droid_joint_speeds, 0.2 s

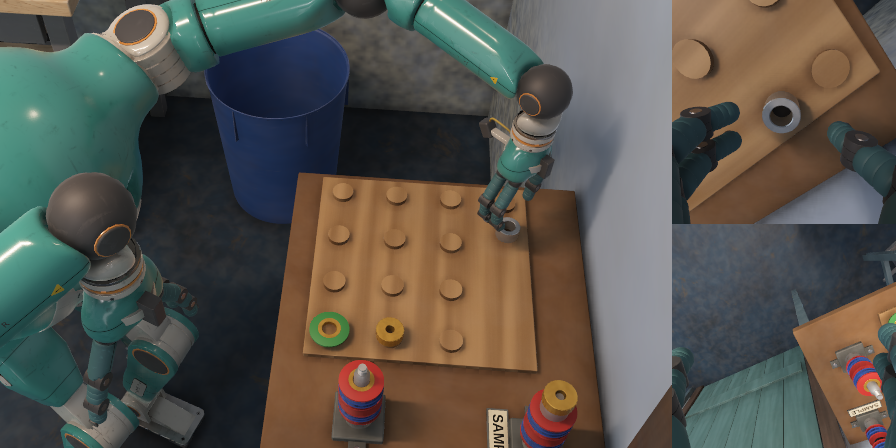R joints 154 80 -83 110 129 -105 -22, 393 -194 299, 0 0 -100, 0 100 0, 126, tips 0 -75 146, 12 74 147, -12 74 147. L joints 127 70 -104 62 -66 82 85, 635 367 75, 0 -2 -100, 36 93 -2, 62, tips 0 40 145, 12 -39 147, -12 -39 147. Torso joints 357. Base. Camera 768 -486 1089, -28 54 -79, 88 47 1

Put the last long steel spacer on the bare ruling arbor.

[0.00, 0.00, 0.00, 0.00, 0.00, 0.00, 0.00, 0.00, 0.000, 0.000, 0.000, 0.000, 0.000, 0.000, 0.000, 0.000, 0.000, -0.01, 0.00, 0.00, -0.02, 0.00, 0.00, -0.02, 0.50, 0.000, 0.000, 0.000, 0.000, 0.000, 0.000, 0.000, 0.000, 0.000, 0.000, 0.000, 0.000, 0.00]
